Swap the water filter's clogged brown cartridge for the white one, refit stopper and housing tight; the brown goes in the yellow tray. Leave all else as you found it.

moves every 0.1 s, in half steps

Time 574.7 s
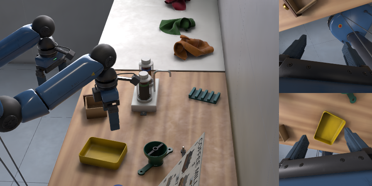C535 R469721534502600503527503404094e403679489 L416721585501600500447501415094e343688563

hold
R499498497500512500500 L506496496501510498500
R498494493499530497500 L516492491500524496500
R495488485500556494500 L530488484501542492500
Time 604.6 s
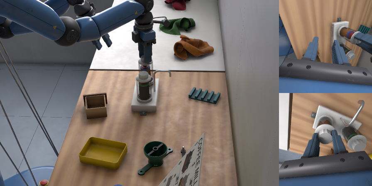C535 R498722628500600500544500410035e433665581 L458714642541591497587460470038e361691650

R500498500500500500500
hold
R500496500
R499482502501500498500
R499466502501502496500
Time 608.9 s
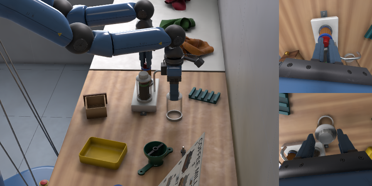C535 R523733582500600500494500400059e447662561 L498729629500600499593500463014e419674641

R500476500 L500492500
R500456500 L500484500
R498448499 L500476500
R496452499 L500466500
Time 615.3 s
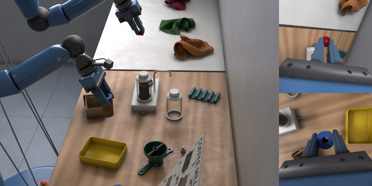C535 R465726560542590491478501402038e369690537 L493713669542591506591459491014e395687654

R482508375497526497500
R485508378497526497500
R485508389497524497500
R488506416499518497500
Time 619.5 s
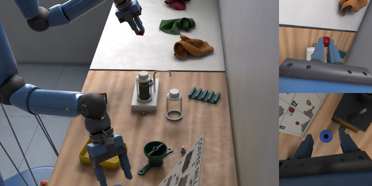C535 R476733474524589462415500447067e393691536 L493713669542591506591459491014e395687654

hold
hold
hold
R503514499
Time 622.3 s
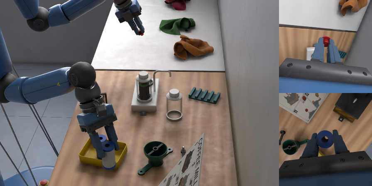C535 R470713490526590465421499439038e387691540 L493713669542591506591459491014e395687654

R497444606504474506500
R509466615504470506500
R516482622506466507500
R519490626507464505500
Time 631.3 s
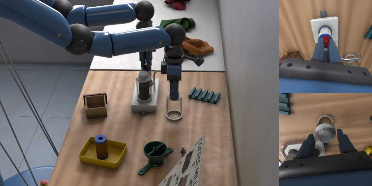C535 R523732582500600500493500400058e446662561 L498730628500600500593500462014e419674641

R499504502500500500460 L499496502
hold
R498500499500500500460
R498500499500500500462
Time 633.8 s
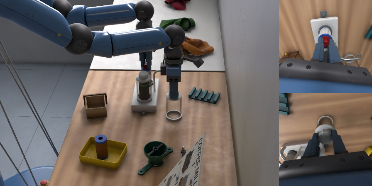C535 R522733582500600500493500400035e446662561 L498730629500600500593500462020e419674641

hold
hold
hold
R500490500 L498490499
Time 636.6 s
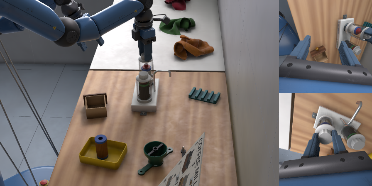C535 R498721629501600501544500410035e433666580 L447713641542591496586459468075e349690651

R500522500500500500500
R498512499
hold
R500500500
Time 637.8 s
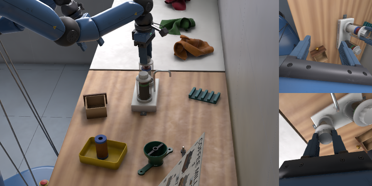C535 R498723629501600500461500408035e433665581 L447713641542591496586459468075e349690651

R498498499500618500500
R498498499500618500500
R498498499500618500500
R498498499500616500500
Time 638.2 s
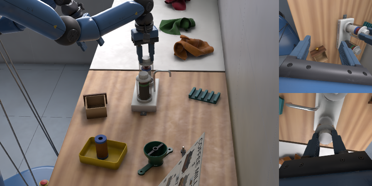C535 R498724629500600499401500484035e433665581 L447713641542591496586459468075e349690651

R498498499500618500500
R497498501500618500500
R497498501500618500500
R497498501502618501500
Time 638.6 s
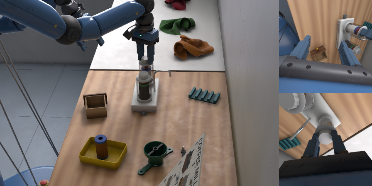C535 R498724629499600499426500567035e434664581 L447713641542591496586459468075e349690651

R497498501500618500500
R497498501500618500500
R497498501500618500500
R497498501500616500500
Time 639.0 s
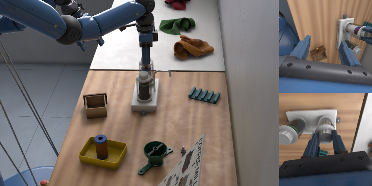C535 R498724629499600500507500600035e434664581 L447713641542591496586459468075e349690651

R497498501500618500500
R497498501500618500500
R497498501500618500500
R499498502500618500500
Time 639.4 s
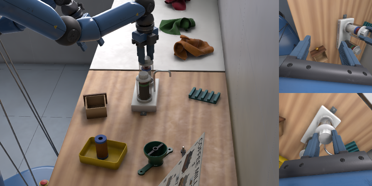C535 R498724629499600501582500557035e434665581 L447713641542591496586459468075e349690651

R499498502500618500500
R499498502500616500500
R499498504500616500500
R499498504500614500500
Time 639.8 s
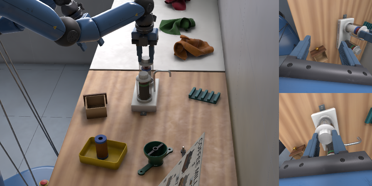C535 R498724629500600501596500472035e434665581 L447713641542591496586459468075e349690651

R499498502500598500500
R499498502500576500500
R499498502500542500500
R499498504500514500500
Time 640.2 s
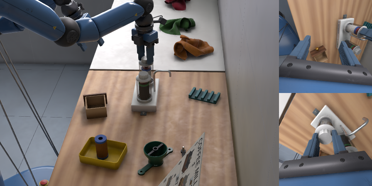C535 R498724629501600501573500432035e433665580 L447713641542591496586459468075e349690651

hold
hold
R499498502500498500511
hold
hold
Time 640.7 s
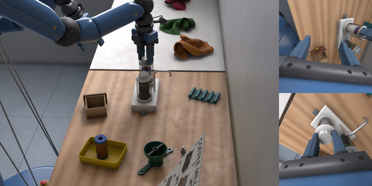C535 R498724629501600501573500432037e433665580 L447713641542591496586459468075e349690651

hold
R500500500500492500500
R500500500500450500500
R500500500500406500500
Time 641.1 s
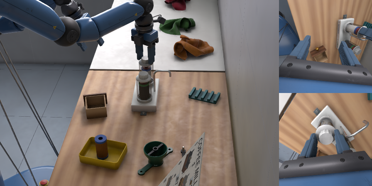C535 R498724629501600501583500445046e433665581 L447713641542591496586459468075e349690651

R500500500500386500500
R498498499500384500500
R498498499500382500500
R498500499500382500500
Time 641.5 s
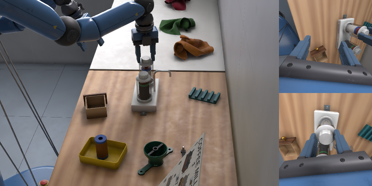C535 R498724629499600501596500529046e434665581 L447713641542591496586459468075e349690651

R500500500500382500500
R501500498500382500500
R501500498500384500500
R498500499500384500500
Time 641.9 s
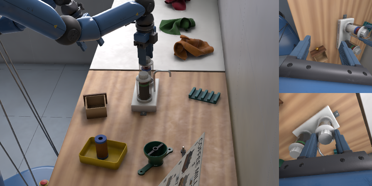C535 R498724629499600500537500593046e434664581 L447713641542591496586459468075e349690651

R498500499500382500500
R500500500500382500500
R500500500500382500500
R500500500500382500500
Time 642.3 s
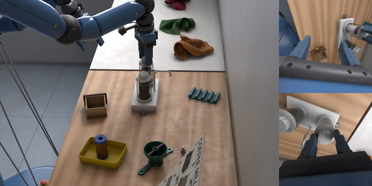C535 R498724629499600499450500587046e434664581 L447713641542591496586459468075e349690651

R500500500500382500500
R500498500500382500500
R500498500500382500500
R500500500500384500500
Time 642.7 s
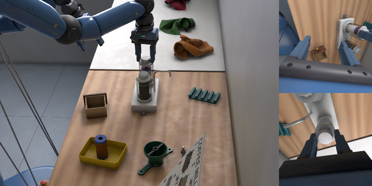C535 R498724629499600499403500526046e434664582 L447713641542591496586459468075e349690651

R500500500500384500500
R500500500500382500500
R500500500500382500500
R500500500500382500500
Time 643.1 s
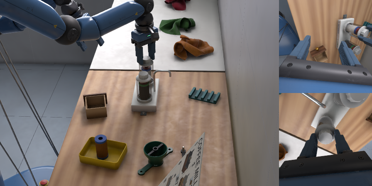C535 R498724629500600499427500432046e434664581 L447713641542591496586459468075e349690651

R500500500500382500500
R498500499500382500500
R498500499500382500500
R500500500502390501479
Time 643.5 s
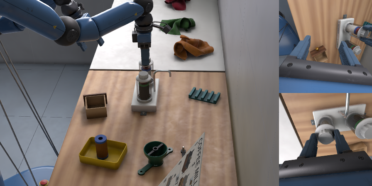C535 R498724629501600500508499400046e433665581 L447713641542591496586459468075e349690651

R502498501502430501500
hold
R500500500500522500500
R498500499500558500500
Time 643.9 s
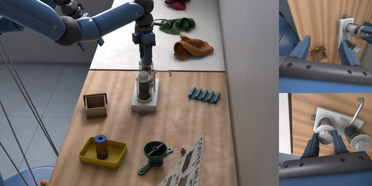C535 R498724629501600500531500405035e434665581 L447713641542591496586459468075e349690651

R497500501500588500500
R497500501500608500500
R497500501500616500500
R497500501500616500500
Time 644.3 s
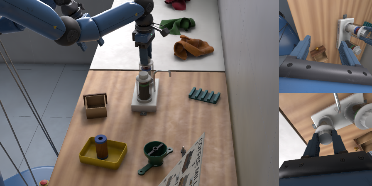C535 R498724628501600500457500410034e433665581 L447713641542591496586459468075e349690651

R497500501500616500500
R497500503500616500500
R497500503500618500500
R497500503500616500500
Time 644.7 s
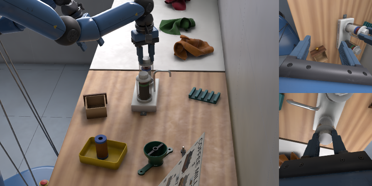C535 R498724628500600499403500476034e434665581 L447713641542591496586459468075e349690651

R499500504500616500500
R499500504500616500500
R499500504500618500500
R499500504500618500500
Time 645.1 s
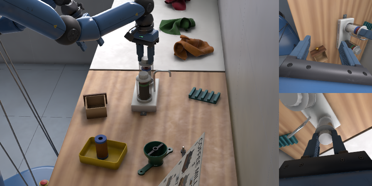C535 R498724628500600499420500560034e434664581 L447713641542591496586459468075e349690651

R499500504500616500500
R499500504500616500500
R499500502500616500500
R499500502500616500500
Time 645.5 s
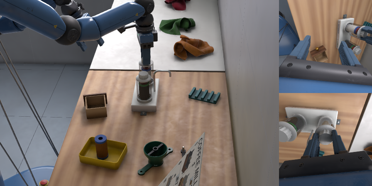C535 R498724629499600500496500600034e434664581 L447713641542591496586459468075e349690651

R499500502500616500500
R499500502500616500500
R499500502500616500500
R499500502500616500500
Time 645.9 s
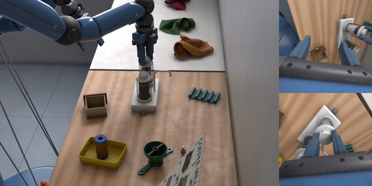C535 R498725629499600500567500574034e434665581 L447713641542591496586459468075e349690651

R499500502500616500500
R499500502500616500500
R499500502500616500500
R499500502500614500500
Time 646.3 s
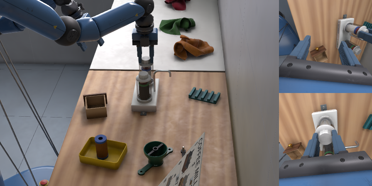C535 R498725629500600501599500484034e434665581 L447713641542591496586459468075e349690651

R499500502500598500500
R497500501500576500512
R497500501500544500500
R497500501500518500500
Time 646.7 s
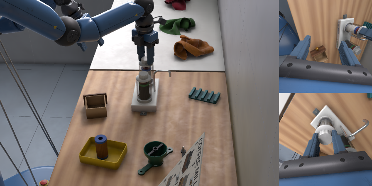C535 R498725629500600501575500433034e434665581 L447713641542591496586459468075e349690651

hold
hold
hold
hold
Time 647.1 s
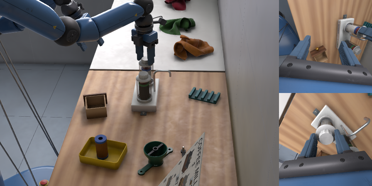C535 R498725629500600501573500432046e433665581 L447713641542591496586459468075e349690651

hold
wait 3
R502498501
hold
R501500498
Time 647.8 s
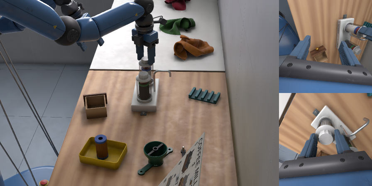C535 R498725629501600501573500432046e434665581 L447713641542591496586459468075e349690651

hold
hold
R500498500500472500500
R500498500500440500500
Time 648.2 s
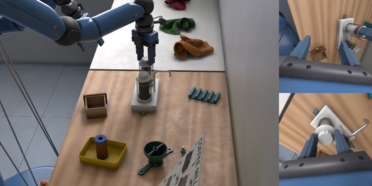C535 R498725629500600501579500439046e434665581 L447713641542591496586459468075e349690651

R500500500500414500500
R498500499500396500500
R498498499500390500500
R500500500500388500500
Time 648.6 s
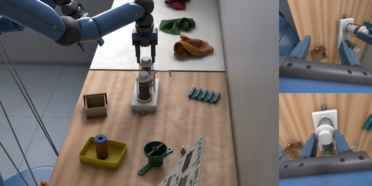C535 R498725629500600501600500508046e434665581 L447713641542591496586459468075e349690651

R500500500500386500500
R500498500500388500500
R500498500500388500500
R498500499500388500500
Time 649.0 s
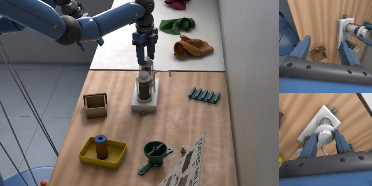C535 R498725629499600500559500581046e434664581 L447713641542591496586459468075e349690651

R498500499500386500500
R498500499500386500500
R500498500500388500500
R500498500500388500500
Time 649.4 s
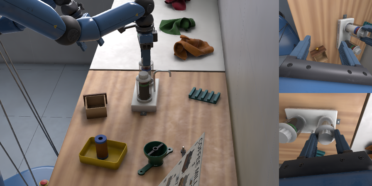C535 R498725629499600500477500597046e434664581 L447713641542591496586459468075e349690651

R500498500500388500500
R500500500500388500500
R500500500500388500500
R498500499500386500500
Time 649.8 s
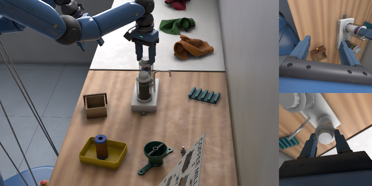C535 R498725629499600500411500546046e434664581 L447713641542591496586459468075e349690651

R498498499500386500500
R500498500500388500500
R500500500500388500500
R500500500501388498500
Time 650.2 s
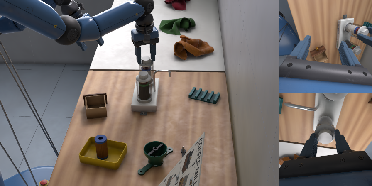C535 R498724629500600499404500473046e434664581 L447713641542591496586459468075e349690651

R499500502501388498500
R499500502500386500500
R500498500500386500500
R500498500500392500500
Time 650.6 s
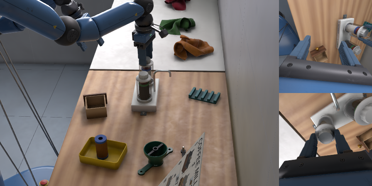C535 R498724629501600500468500405046e433665581 L447713641542591496586459468075e349690651

R498500499500408500500
R500500500500428500478
R500500500500456500500
R500498500500486500500
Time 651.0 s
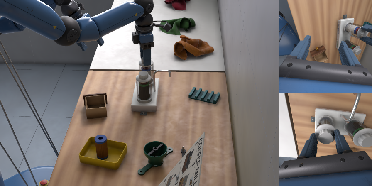C535 R498724629500600500522500402046e433665581 L447713641542591496586459468075e349690651

R498498499500522500500
R500500500500554500500
R499500502500582500500
R497500501501600498500
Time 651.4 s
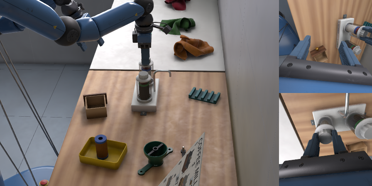C535 R498724629500600500486500401035e433665581 L447713641542591496586459468075e349690651

R499500502500608500500
R497500501500608500500
R497500501500608500500
R497500501500608500500
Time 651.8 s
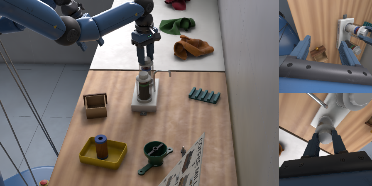C535 R498724629500600499425500434035e434665581 L447713641542591496586459468075e349690651

R497500501500608500500
R497500501500608500500
R497500501500608500500
R497500501500608500500
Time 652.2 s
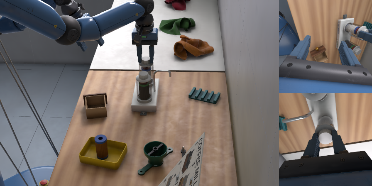C535 R498725629500600499402500521035e434664581 L447713641542591496586459468075e349690651

R497500501500608500500
R497500501500608500500
R497500501500608500500
R497500501500608500500
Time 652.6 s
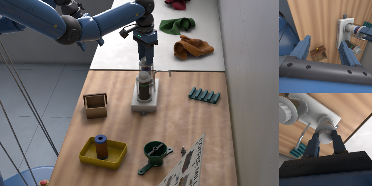C535 R498725629499600500449500586035e434664581 L447713641542591496586459468075e349690651

R497500501500608500500
R497500501500608500500
R497498501500608500500
R497498503500606500500
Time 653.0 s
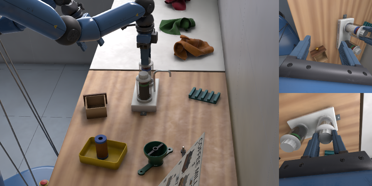C535 R498725629499600500529500596035e434665581 L447713641542591496586459468075e349690651

R497498503500590500500
R497498503500570500500
R497498503500540500500
R497498503500516500500
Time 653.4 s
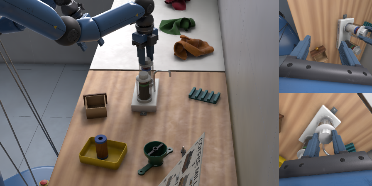C535 R498725629500600500572500570035e434665581 L447713641542591496586459468075e349690651

hold
hold
R497498503500518500500
R497498503500536500500
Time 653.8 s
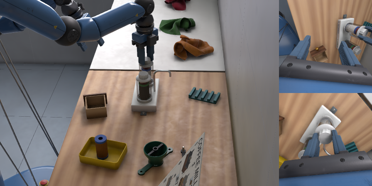C535 R498725629500600500576500565035e434665581 L447713641542591496586459468075e349690651

R497498503500552500500
R497498501500566500500
R500498500500560500500
R501498498500546500500
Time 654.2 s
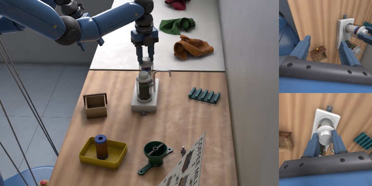C535 R498725630500600501594500533035e434665581 L447713641542591496586459469075e349690651

R500498496500530500500
hold
hold
R500498496500510500531
